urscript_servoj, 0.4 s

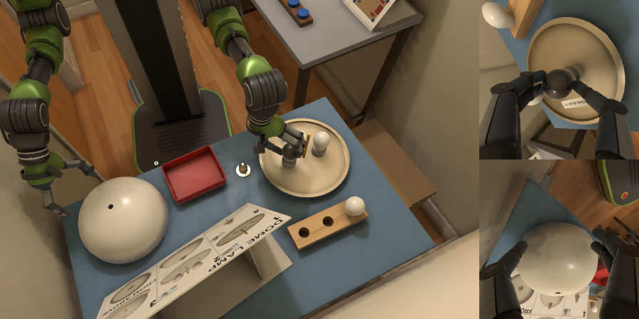R joints 0 -5 107 -12 -61 -143, 521 -213 82, 13 20 -97, -86 51 -1, 99, tips 0 -59 146, 12 58 147, -12 58 147. L joints 9 5 97 4 -106 52, 526 343 82, 29 49 -82, -42 -70 -57, 39, tips 0 28 144, 12 -27 146, -12 -28 146. Torso joints 659. Base. Camera 933 169 868, -46 5 -89, 20 98 -5
servoj([0.0005, -0.0811, 1.8647, -0.2010, -1.0692, -2.4928]) # right
rq_move(54) # right
set_thumb([0.000, -0.059, 0.146]) # right
set_index([0.012, 0.058, 0.147]) # right
set_middle([-0.012, 0.058, 0.147]) # right
servoj([0.1489, 0.0920, 1.6913, 0.0678, -1.8430, 0.9030]) # left
rq_move(177) # left
set_thumb([0.000, 0.028, 0.144]) # left
set_index([0.012, -0.027, 0.146]) # left
set_middle([-0.012, -0.028, 0.146]) # left
set_torso([0.659])
set_base([0.000, 0.000, 0.0000])

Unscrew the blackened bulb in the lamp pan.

servoj([0.0010, -0.0838, 1.8681, -0.2001, -1.0688, -2.4932]) # right
rq_move(55) # right
servoj([0.1261, 0.2923, 1.4324, 0.0764, -1.6884, 2.0259]) # left
rq_move(207) # left
set_thumb([0.000, 0.002, 0.134]) # left
set_index([0.012, -0.007, 0.140]) # left
set_middle([-0.012, -0.008, 0.140]) # left
